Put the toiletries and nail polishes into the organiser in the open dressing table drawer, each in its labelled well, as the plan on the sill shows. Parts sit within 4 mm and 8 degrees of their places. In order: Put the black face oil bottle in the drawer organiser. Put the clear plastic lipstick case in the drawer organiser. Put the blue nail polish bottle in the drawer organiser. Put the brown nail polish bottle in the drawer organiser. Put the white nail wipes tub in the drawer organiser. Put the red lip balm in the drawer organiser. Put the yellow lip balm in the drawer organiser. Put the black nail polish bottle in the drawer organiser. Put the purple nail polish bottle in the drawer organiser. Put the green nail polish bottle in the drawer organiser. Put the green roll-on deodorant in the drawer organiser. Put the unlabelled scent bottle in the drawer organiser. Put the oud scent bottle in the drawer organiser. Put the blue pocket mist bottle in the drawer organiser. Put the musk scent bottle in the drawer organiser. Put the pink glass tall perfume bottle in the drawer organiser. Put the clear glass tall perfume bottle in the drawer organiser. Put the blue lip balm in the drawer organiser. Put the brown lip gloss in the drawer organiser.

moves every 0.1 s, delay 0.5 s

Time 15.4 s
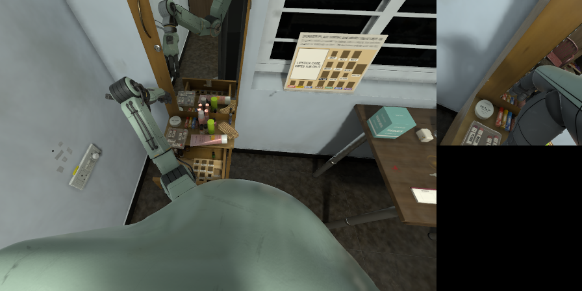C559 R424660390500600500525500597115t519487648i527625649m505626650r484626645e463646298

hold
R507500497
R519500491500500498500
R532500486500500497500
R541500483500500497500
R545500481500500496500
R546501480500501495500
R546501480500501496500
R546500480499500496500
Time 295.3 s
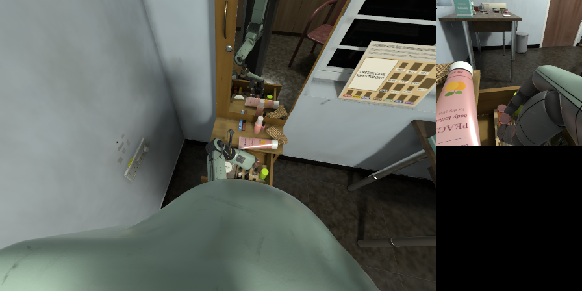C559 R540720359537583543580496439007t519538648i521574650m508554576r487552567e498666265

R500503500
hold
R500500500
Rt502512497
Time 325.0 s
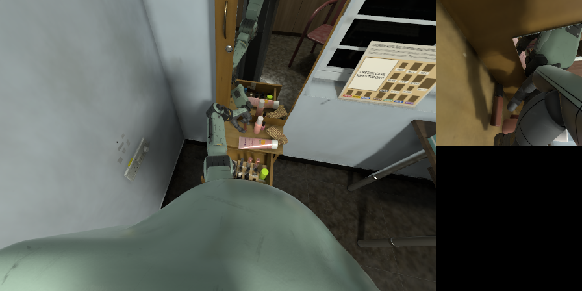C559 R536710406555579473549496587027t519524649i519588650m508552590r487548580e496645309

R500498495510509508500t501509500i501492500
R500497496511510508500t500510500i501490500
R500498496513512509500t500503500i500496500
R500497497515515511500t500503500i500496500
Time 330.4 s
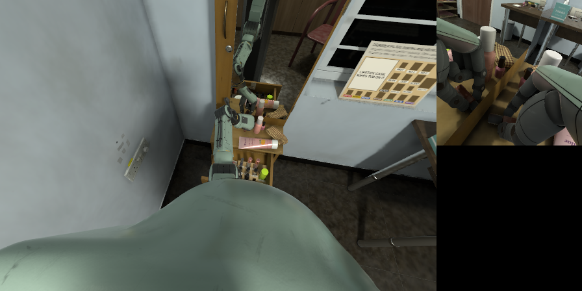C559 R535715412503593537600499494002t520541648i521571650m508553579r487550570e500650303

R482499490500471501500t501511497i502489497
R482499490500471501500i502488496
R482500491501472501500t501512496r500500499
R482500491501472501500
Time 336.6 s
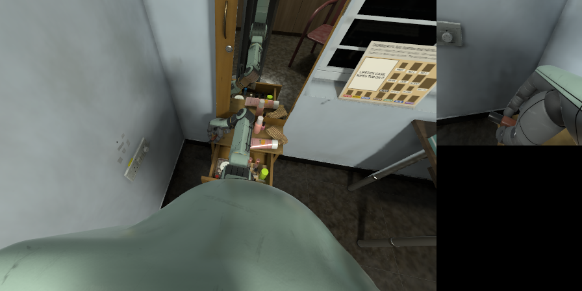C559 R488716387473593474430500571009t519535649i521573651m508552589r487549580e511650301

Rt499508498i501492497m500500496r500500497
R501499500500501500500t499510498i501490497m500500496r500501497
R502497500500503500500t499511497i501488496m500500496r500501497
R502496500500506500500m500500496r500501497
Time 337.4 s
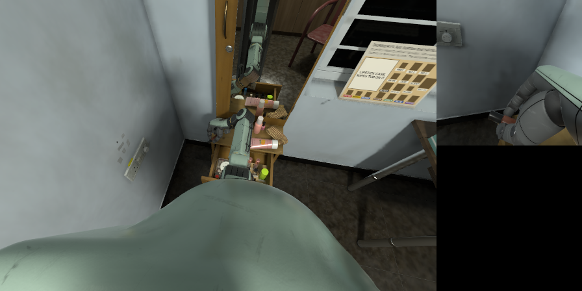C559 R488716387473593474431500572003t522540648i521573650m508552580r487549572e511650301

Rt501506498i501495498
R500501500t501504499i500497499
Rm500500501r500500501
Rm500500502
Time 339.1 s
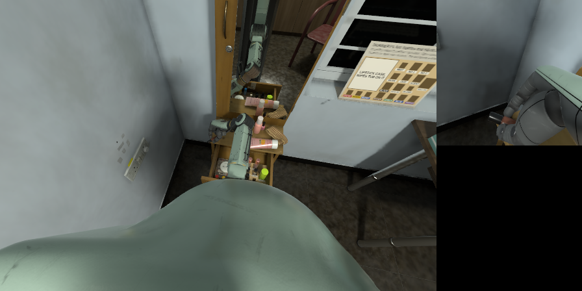C559 R488715387468593480446500584006t520539648i521573650m509554577r487551569e509656292

Rt500499500i500501500m499498505r500499504
hold
hold
Rm500501502r500500501
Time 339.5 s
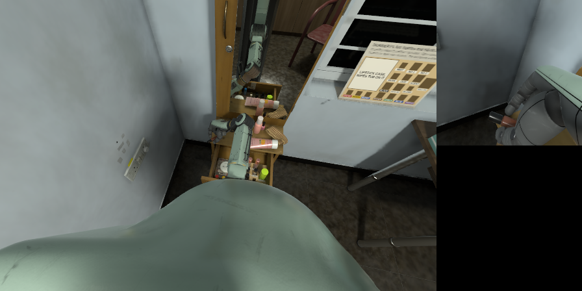C559 R488715387468593480446500584013t520533648i520579650m509552581r487549574e509656292

hold
hold
R498499498506500492500m500501502
R495497496511500483500
R492497495514500478500m500501501
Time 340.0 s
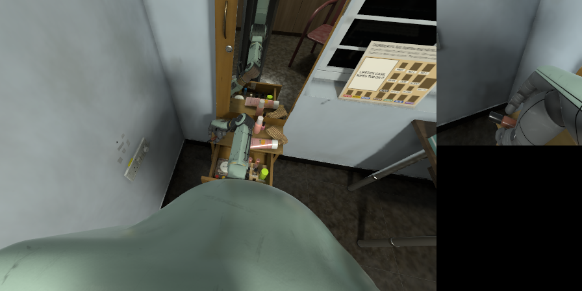C559 R488715387468593480446500584014t520532648i520581650m508551587r487548579e509656292

R491498495516499476500m500501501
R492500495516499474500
R492501495516499474500
R492502495516499475500
R492503494516499476500
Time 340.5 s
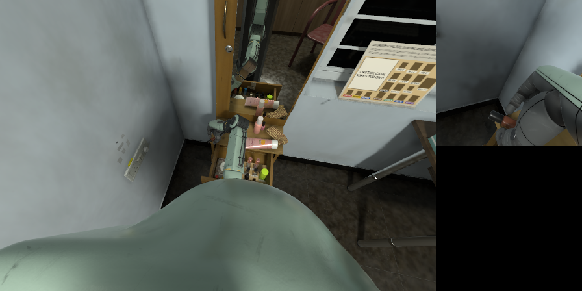C559 R488715387484598490446500584015t520532648i520581650m508551589r487548580e506659286

R493504495515499478500
R494504496514499480500
R495504497513499481500
R495504497512499483500
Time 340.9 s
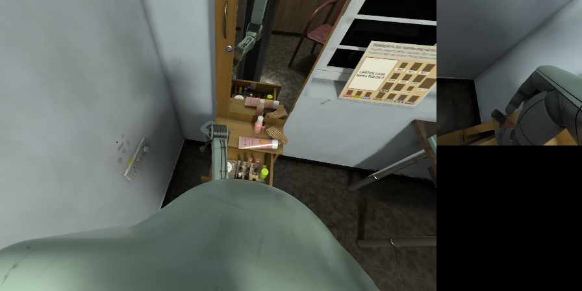C559 R486715385522597514445501584015t520532648i520581650m508552590r487548580e498665271

R495504497511499484500
R496505496510500484500
R497505497510500485500
R497504498510499485500
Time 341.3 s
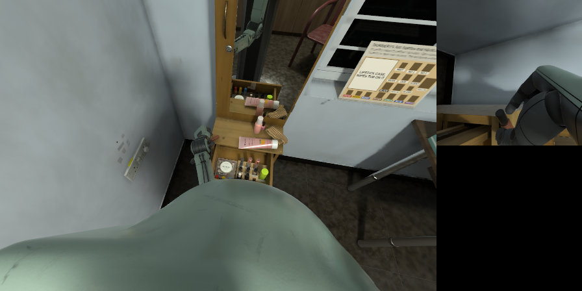C559 R484715385551579534445500583015t520532648i520581650m508552590r487548580e496667260

R497504498510499485500
R497504498510499485500
R498504499510500485500
R498504499510500485500
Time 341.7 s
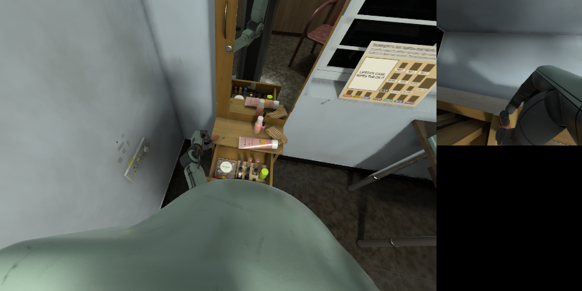C559 R483716384568558545445500583015t520532648i520581650m508552590r487548580e495668255

R498505499510499485500
R499505498511499484500
R498504499511500485500
R498503500507500490500
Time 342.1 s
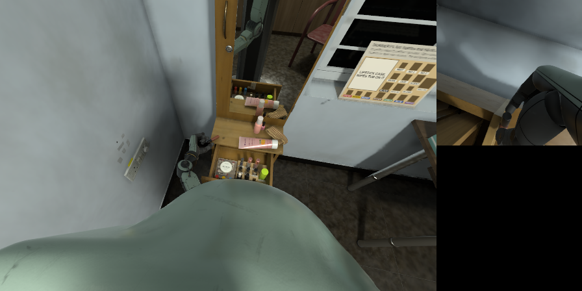C559 R482717383578534553444500583015t520532648i520581650m508552590r487548580e494668255

hold
hold
R501499499
hold
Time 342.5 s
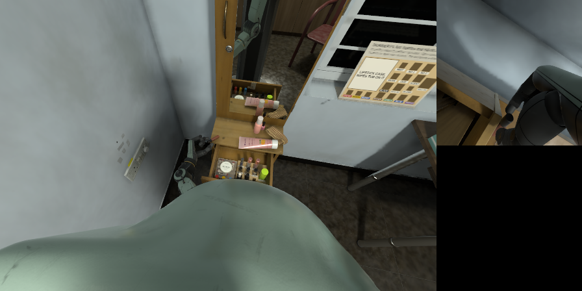C559 R482718383582507557443500582015t520532648i520581650m508552590r487548580e490667260

hold
hold
R500500501500499500500t500501500i500498500
Rt499504500i500495500
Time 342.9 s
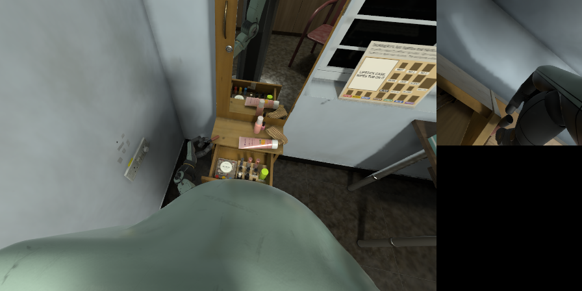C559 R481718383582500557443500582015t520532648i520581650m508552590r487548580e488666264

R501499500
Rt500504500i501495500
Rt500503500i500495500
Rt500503500i500495500
Rt500503500i500495500
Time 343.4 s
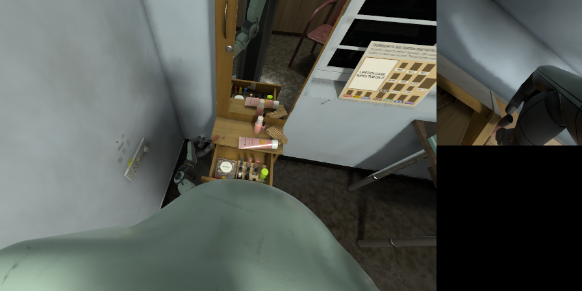C559 R482718383582500557443500582015t520532648i520580650m508552590r487548580e488666263

Rt500503500i501495500
Rt500501500i500498499
Rt501505499i501494498m500500498r500500498
Rt502511497i502490496m500499496r500500496
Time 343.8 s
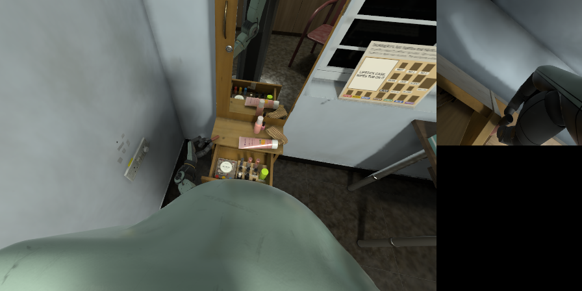C559 R482718383582500558442500582007t519537648i521574650m508552590r487548580e488666263

Rt502512496i502488496
Rt502513496i502488496m500500496r500500496
Rm500500496r500500497
Rm500500496r500500497
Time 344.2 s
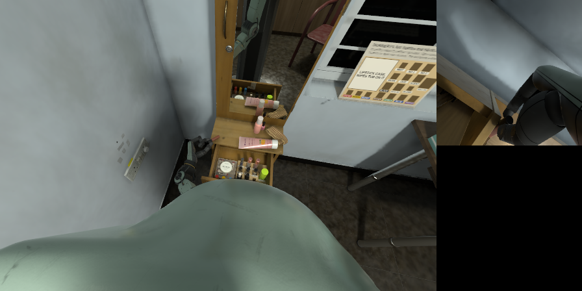C559 R482718383582500558442500582004t519538649i521571651m508552590r487548580e488666263

Rm500500496r500501497
hold
R500499499m500500496r500501497
R501495497498502502500
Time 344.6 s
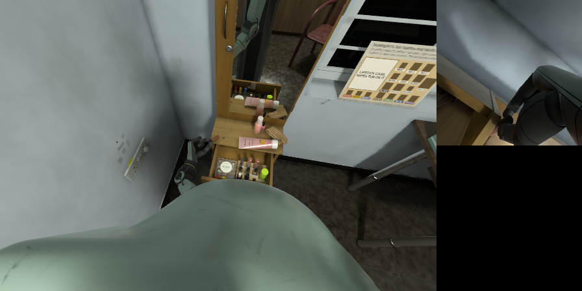C559 R482718383582500558442500582002t519540648i522569650m508552586r487548576e488666263

R504490494497504504500m500501497r500501497
R512484488496507507500
R520483482494511511500
R528485478492514514500m500501498r500502499
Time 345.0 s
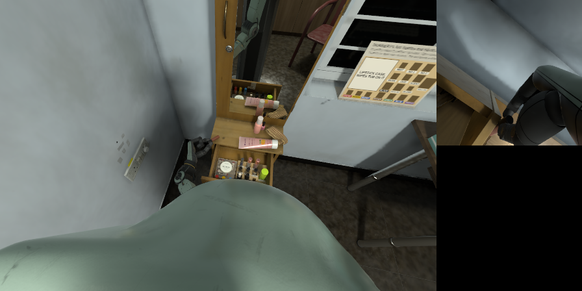C559 R482718383582500558442500582002t519540648i522569650m508552581r487549572e488666263

R535489476491515517500
R540495475491515520500
R543500476491515522500
R545503477492515523500
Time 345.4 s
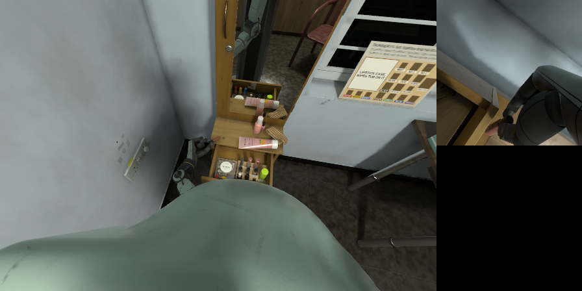C559 R485714380585507552448500585002t519540648i522569650m508553577r487550568e491667257

R545504477493515524500
R543505478495514522500
R539505480497513520500
R537505482498512520500
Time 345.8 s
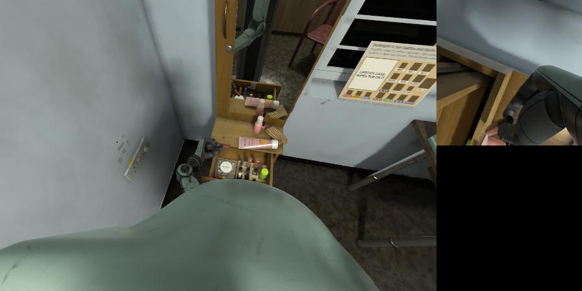C559 R499711368588536531466501594003t519540648i522569650m508554575r487552567e498668247

R534505483498510519500
R533505483499510518500
R531506483500510517500
R528509483501509518500
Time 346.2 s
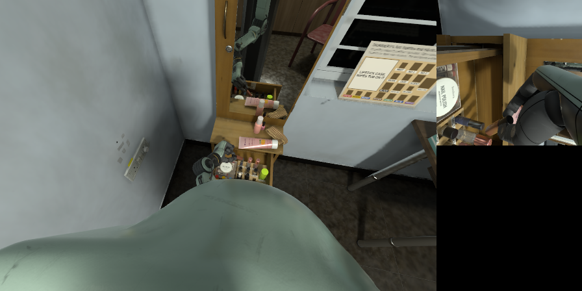C559 R518714357573567508487503599003t519540648i522569650m508554575r487552567e500668239

R526511484502509519500
R524514485504509519500
R522517486506509519500
R519516488507508517500
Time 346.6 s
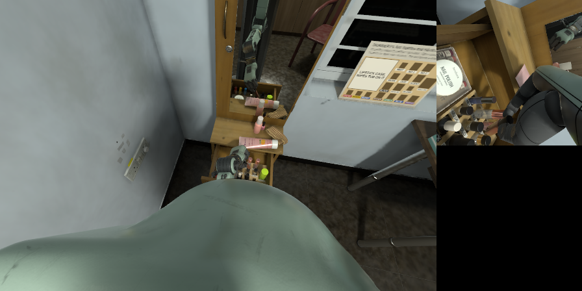C559 R531717350553584497500504600003t519540648i522569650m508554575r487552567e498668236

R515513490507506513500
R509509494505504508500
R503504497
hold
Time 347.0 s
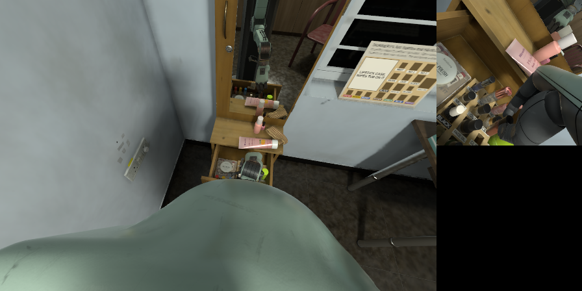C559 R543722342522597494514503599003t519540648i522569650m508554575r487552567e495668236

hold
Rt503512497i501489497
hold
hold
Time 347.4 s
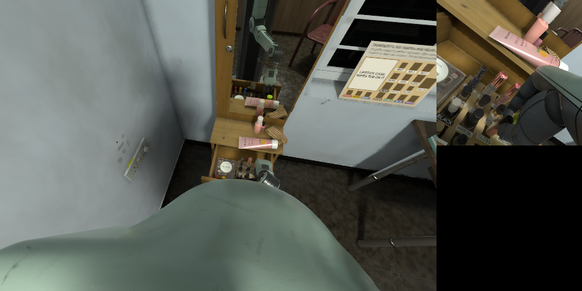C559 R549728338501600503523497597003t519540648i522569650m508554575r487552567e493668238

hold
hold
R500501500504500501500
R500502500506500501500
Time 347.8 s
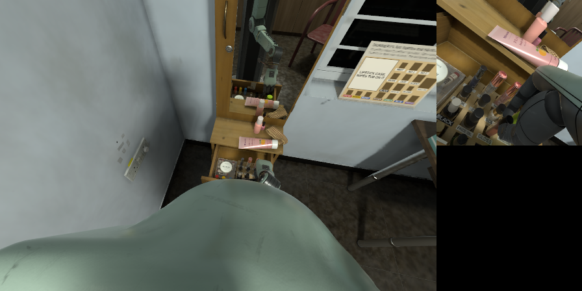C559 R549729338501600503523497597003t519540648i522569650m508554575r487552567e493668237

R500503500504500501500
R501503500502500500500
R501503500
R500504500
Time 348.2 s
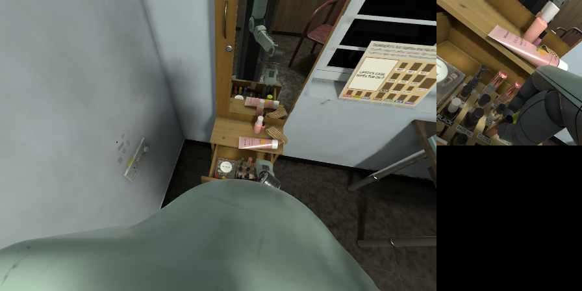C559 R549729338501600503523497597003t520540648i521570650m508554575r487552567e493668237

R500504500
R500503500
hold
hold
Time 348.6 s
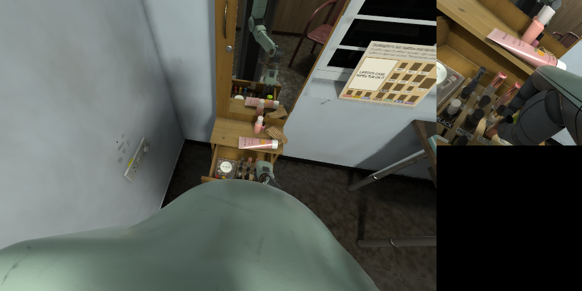C559 R549730338500600508523492597003t520540648i521570650m508554575r487552567e492668236

R500500500
hold
R500501500
R500503500
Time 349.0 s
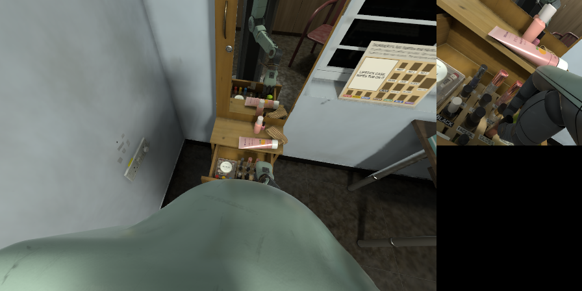C559 R549731338500600509523491597002t520540648i521570650m508554575r487552567e492668236

R500506500
R500507500
R500506500
R500504500
R500502500
hold
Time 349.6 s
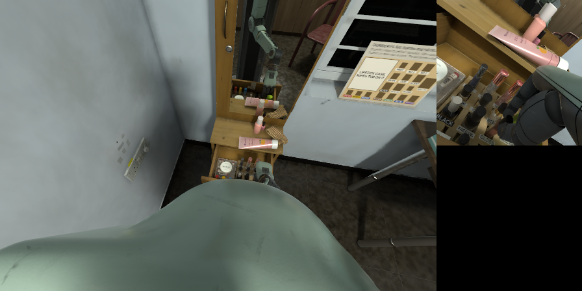C559 R549732338500600509523491597002t520540648i521570650m508554575r487552567e492668236

hold
R499501500
Rt502509498i502491497
Rt501503499i501497499
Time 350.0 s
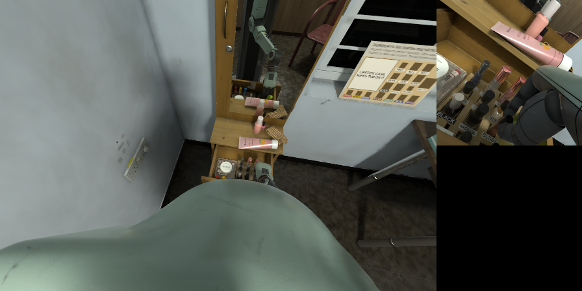C559 R549735338500600509523491597002t520540648i521570650m508554575r487552567e492668237

Rt500499500i500501500
hold
Rt500499500i499501500
Rt500499500
Rt500497500i499503500
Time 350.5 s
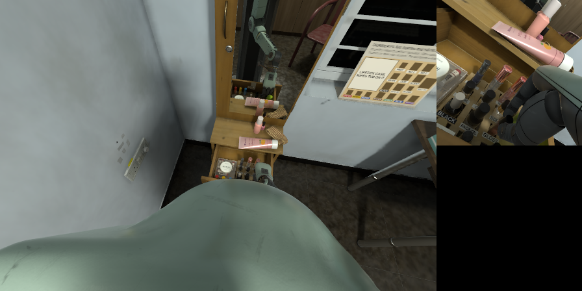C559 R549735338500600509523491597003t520540648i521570650m508554575r487552567e492668237

Rt500496500i499504500
Rt500497500m500500502r500499502
Rt500499500i500503499m500500505r500497507
Rt500501500m500499509r500497508
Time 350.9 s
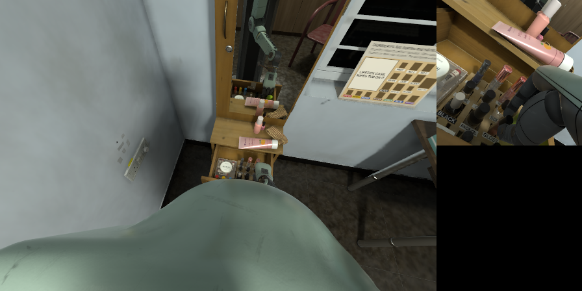C559 R549735338500600509523491597005t519538648i521572651m508554575r487552567e492668237

Rm500499506r500498508
Rr500499505
Rm500500503r500500504
Rr500500502
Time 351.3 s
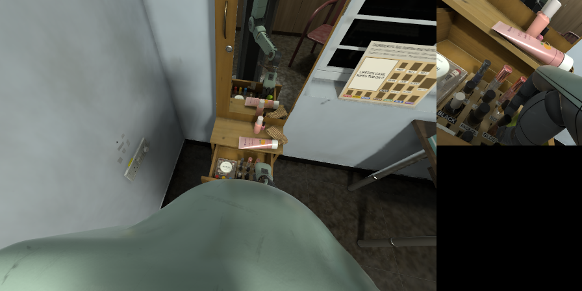C559 R549735338500600509523491597011t519535648i521576651m508554576r487552568e492668237

R500499500
R500492499499500501500m499500503
R500483498498500501500
R501474498497499501500m500500503
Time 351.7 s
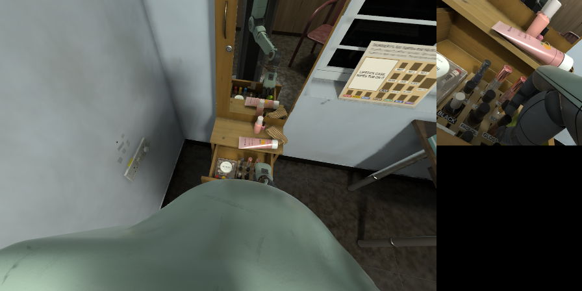C559 R549735338500600509523491597010t519536648i521577650m508553583r487549577e492668237

R500468498496499502500t500497500i499503500m500500502
R500465499495499502500t500493500i499506500
R500465499495499502500t500490500i499509500
R500465499495499502500t500489500i499510500
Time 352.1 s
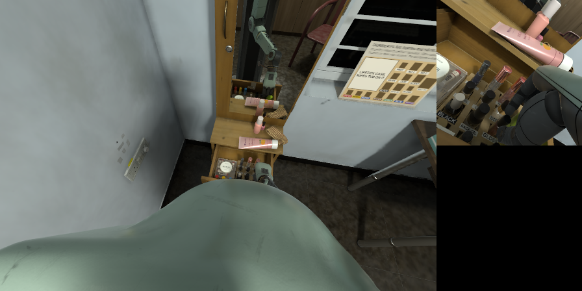C559 R549734338500600508523492597010t519536648i521577650m508553586r487549579e492668237

R499465500495499502500t500489500i499511500
R499465500494499502500t500490500i499509500
R500466500494499501500i500506500
R500469500495499501500
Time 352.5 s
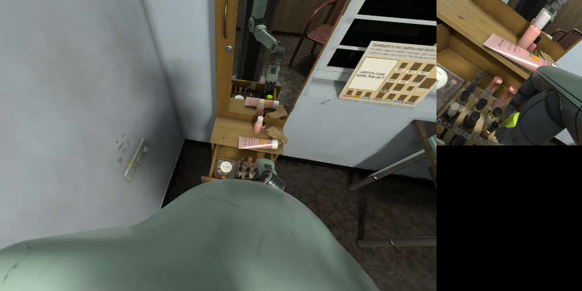C559 R549721337498600503522498597014t519533648i520580650m508552589r487549579e493668238

R500474500496499502500
R500485500
R500495501
hold
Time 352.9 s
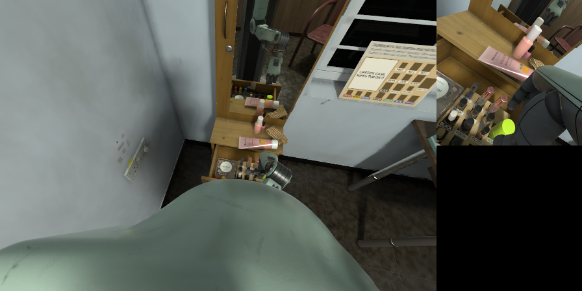C559 R548705336496600496521505598034t519520648i519593650m508552589r487549579e497668243

hold
hold
hold
hold
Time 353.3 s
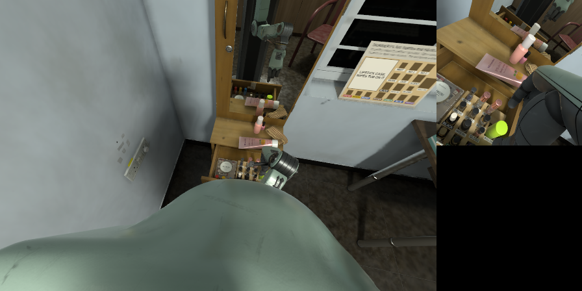C559 R548695335494599491520510597039t519516648i520596650m508552589r487549579e501668248

hold
hold
hold
hold
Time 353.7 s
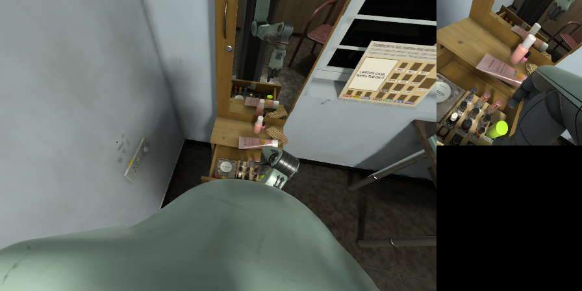C559 R548695336494599490520511597039t519516648i520596650m508552589r487549579e502668248

hold
hold
hold
hold
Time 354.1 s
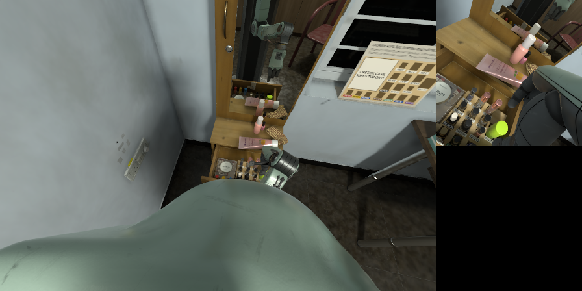C559 R548695336494599490520511597039t519516648i520596650m508552589r487549579e502668248

done
